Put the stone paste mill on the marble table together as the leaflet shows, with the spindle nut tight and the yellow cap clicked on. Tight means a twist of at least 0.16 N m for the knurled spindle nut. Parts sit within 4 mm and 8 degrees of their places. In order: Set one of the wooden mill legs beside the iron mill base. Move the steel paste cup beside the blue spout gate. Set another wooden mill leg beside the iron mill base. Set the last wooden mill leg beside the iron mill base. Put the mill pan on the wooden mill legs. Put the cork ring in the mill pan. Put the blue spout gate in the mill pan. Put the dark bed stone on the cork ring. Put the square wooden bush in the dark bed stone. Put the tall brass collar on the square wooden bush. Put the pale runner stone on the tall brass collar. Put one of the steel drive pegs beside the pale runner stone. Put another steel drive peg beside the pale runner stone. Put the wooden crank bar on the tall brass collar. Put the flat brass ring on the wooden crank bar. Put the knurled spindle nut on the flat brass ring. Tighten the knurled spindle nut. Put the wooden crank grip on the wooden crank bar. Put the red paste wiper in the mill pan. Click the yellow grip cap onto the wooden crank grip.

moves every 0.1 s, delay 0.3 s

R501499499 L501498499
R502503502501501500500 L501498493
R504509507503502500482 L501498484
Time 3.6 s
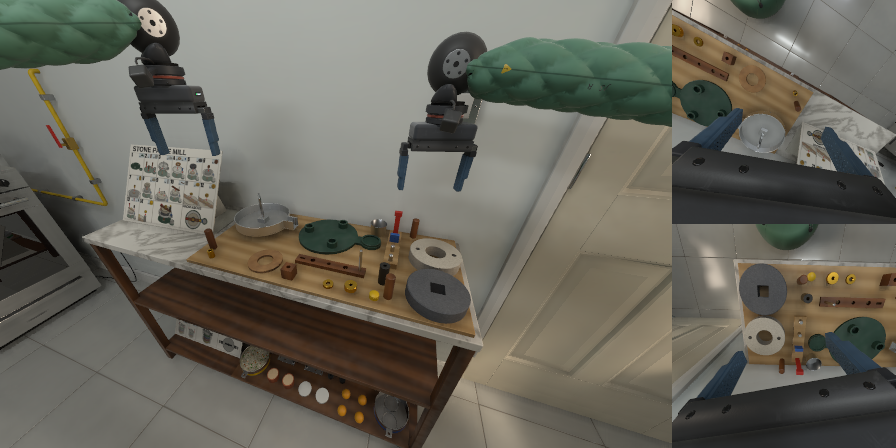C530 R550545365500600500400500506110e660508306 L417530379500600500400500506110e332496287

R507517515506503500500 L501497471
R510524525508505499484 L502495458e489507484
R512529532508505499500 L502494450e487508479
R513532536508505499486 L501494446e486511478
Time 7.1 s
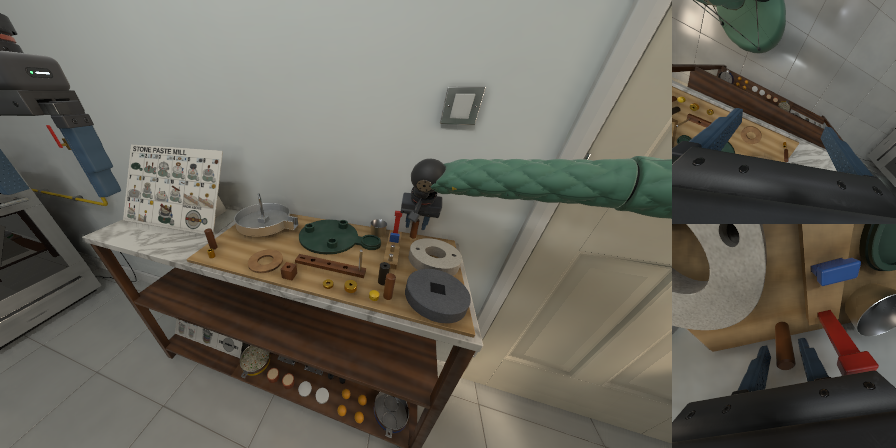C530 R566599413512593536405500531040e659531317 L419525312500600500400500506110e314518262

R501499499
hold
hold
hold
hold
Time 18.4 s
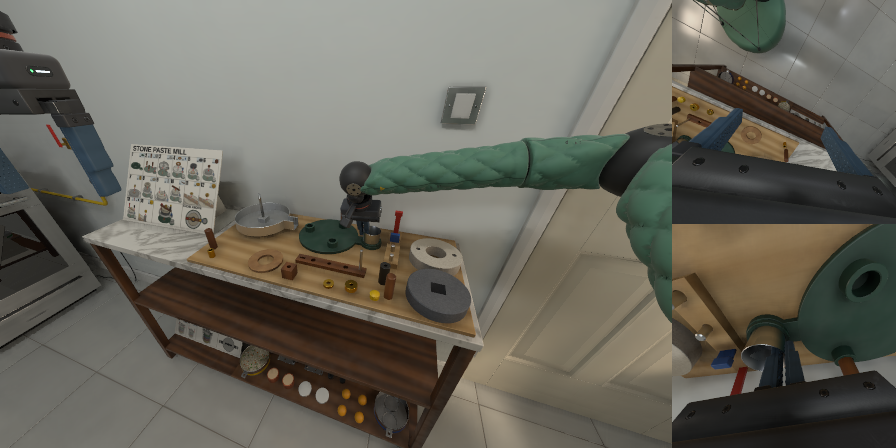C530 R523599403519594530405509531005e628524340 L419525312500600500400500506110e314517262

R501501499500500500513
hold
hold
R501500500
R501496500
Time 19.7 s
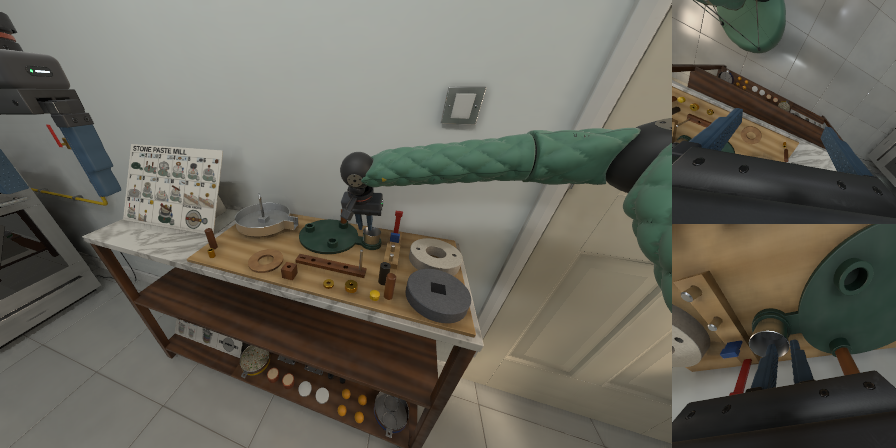C530 R523592402518594528405509531018e629521339 L419525311500600500400500506110e314517262

R509487447493507505500e521500485
R509489446493506506505e521501484
R509492445493506506500e523503483
R509495447493507506500e521505484
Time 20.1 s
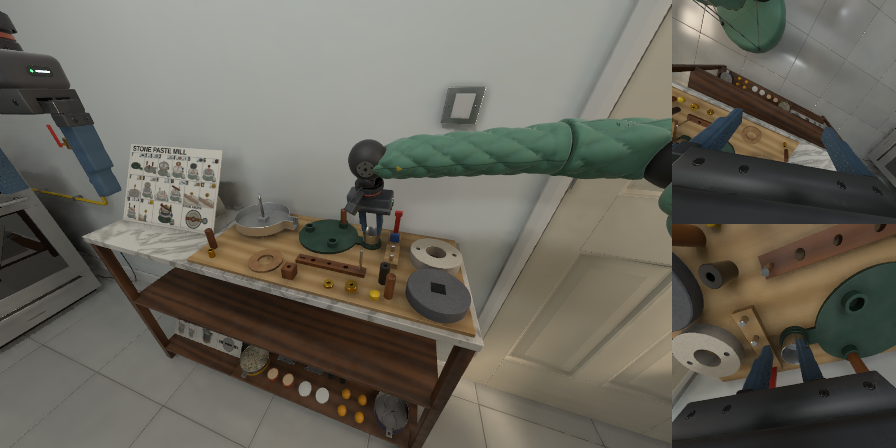C530 R526584381513598518409505540032e639517331 L419525312500600500400500506110e314517262

R508499448493507506500e522508484
R507503454493506506500e519510486
R505508468494505505500
R503509481496503503503
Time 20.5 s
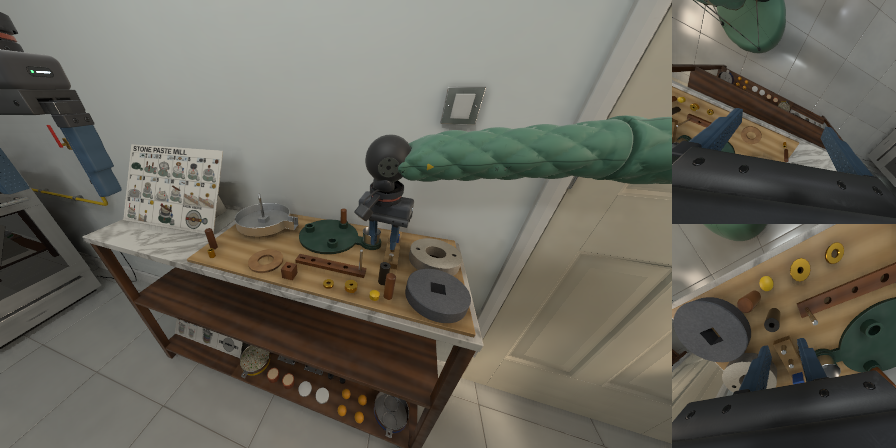C530 R530581358506600507413502549037e650518322 L419525312500600500400500506110e314517262

R501506491
hold
R501499498
hold
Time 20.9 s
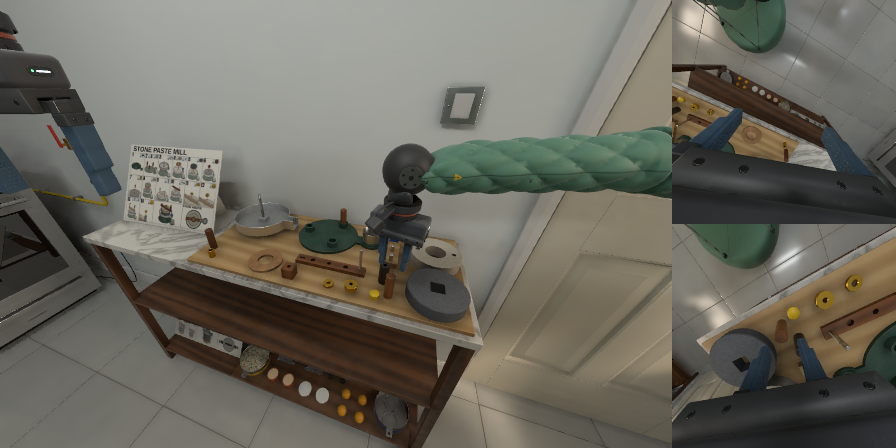C530 R531584347500600501416500554037e654521320 L419525312500600500400500506110e314517262

hold
hold
hold
R501507499500501500500
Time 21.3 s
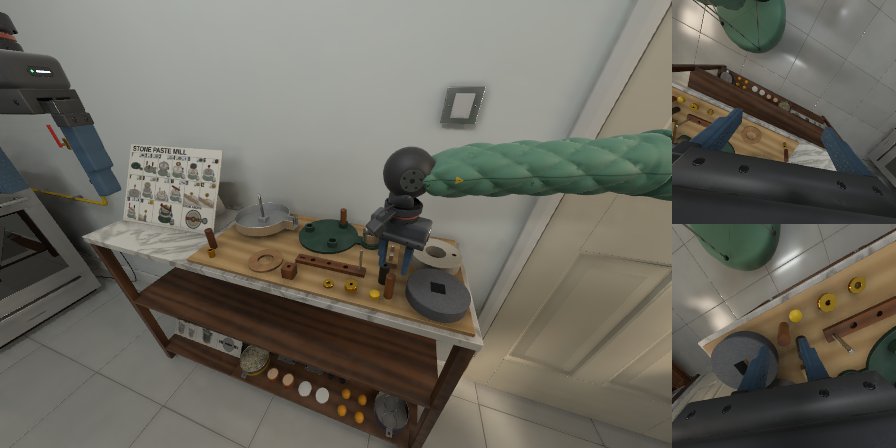C530 R531585346500600500416500554040e654521319 L419525312500600500400500506110e314517262

R501515499
R501521499
R501524499500500501500e499512505
R501522499
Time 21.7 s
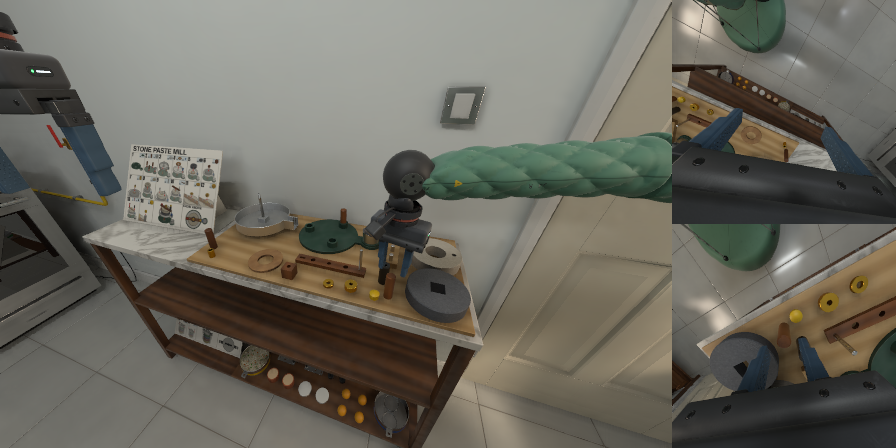C530 R532587346500600500416500554040e654522320 L419525312500600500400500506110e314517262

R500516499
R500508499
R501501499
hold
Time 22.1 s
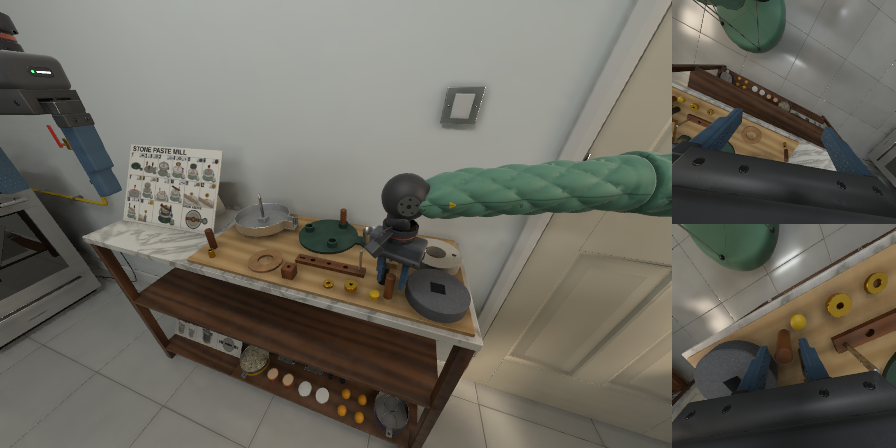C530 R531598346500600500416500554040e654528322 L419525312500600500400500506110e314517262

R501499499500500500460
hold
hold
hold
R501495499
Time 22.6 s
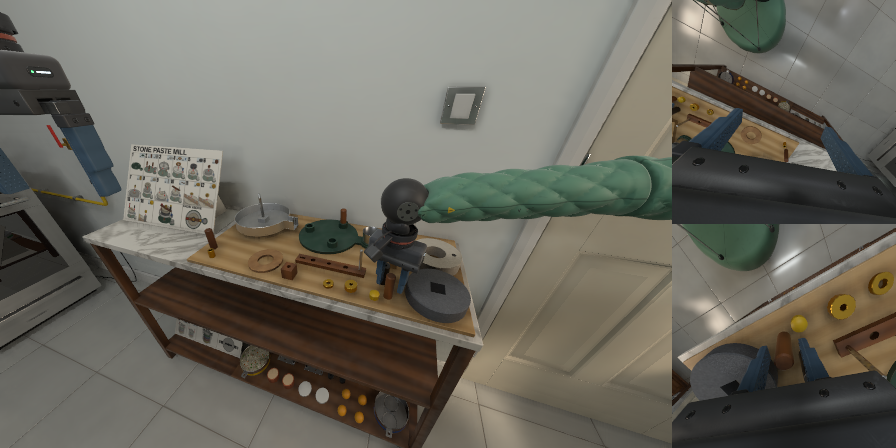C530 R531599346500600500416500554024e654528322 L419525312500600500400500506110e314517262

R500487500
R499476502
R496465505
R492461511e489481504
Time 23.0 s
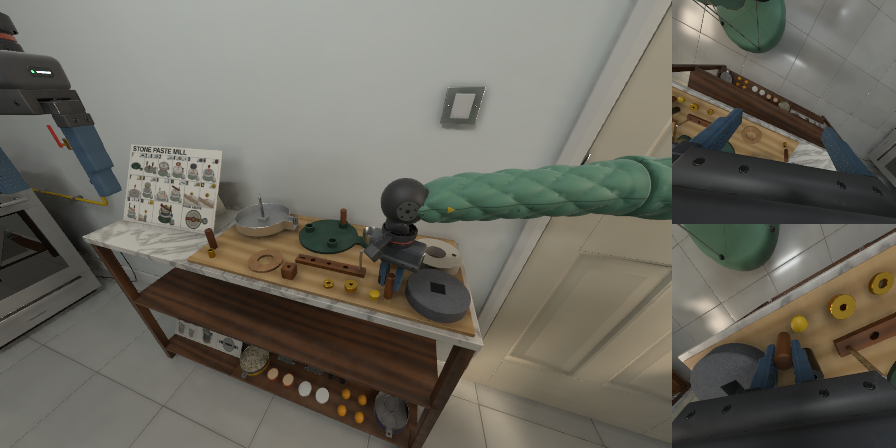C530 R531598346500600500416500554021e654528321 L419525312500600500400500506110e314517262

R486461519e482479509
R481467527
R477476533
R475484537
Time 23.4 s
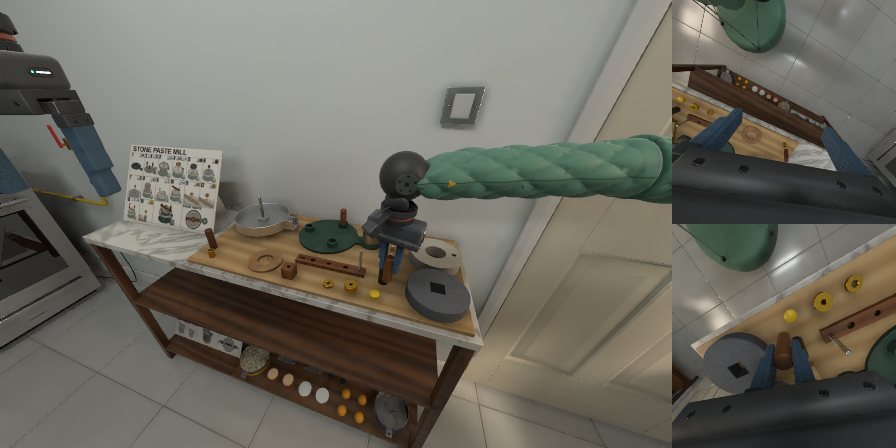C530 R528583351500600500416500554021e650519323 L419525312500600500400500506110e314518262

R474492538e467495524
R474498538
R473503538
R473509538
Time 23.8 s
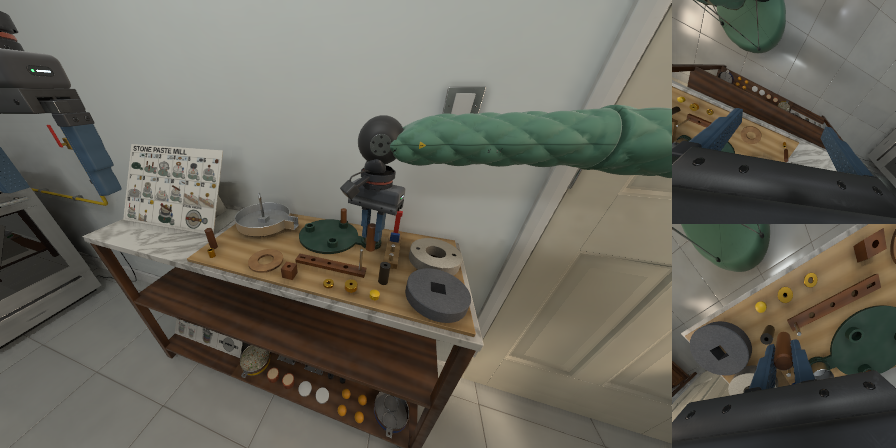C530 R518573366500600499416500554021e637515331 L419525312500600500400500506110e314517262

R474514538
R477519534
R480523530e471514519
R485524521e477513515
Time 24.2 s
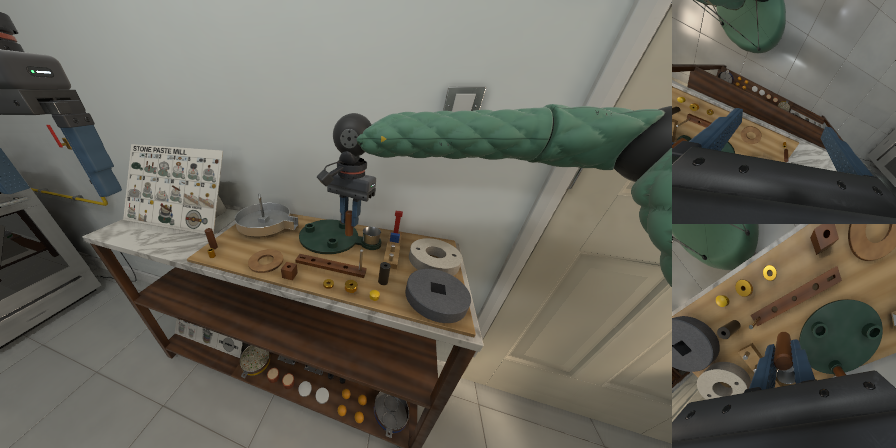C530 R505576383500600499416501554021e623518341 L419525312500600500400500506110e314517262

R492520511
R497512505
R500505500
hold
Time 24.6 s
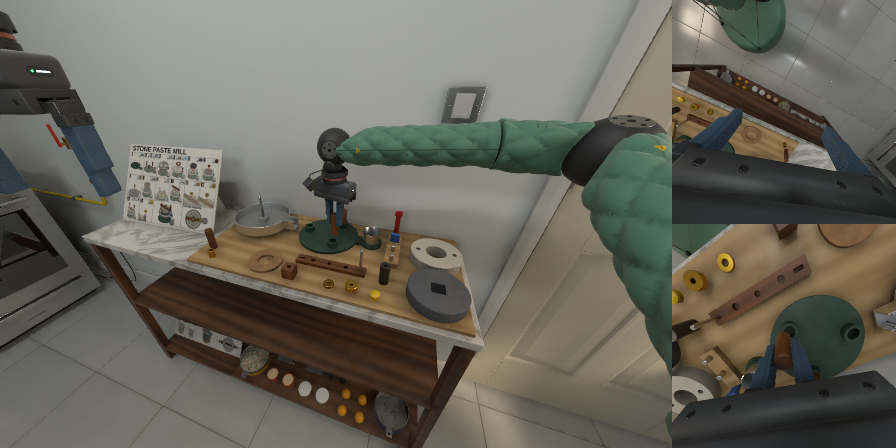C530 R497586394500600499416501554021e614522347 L419525311500600500400500506110e314517262

R501499499
hold
R501500499
R501502498
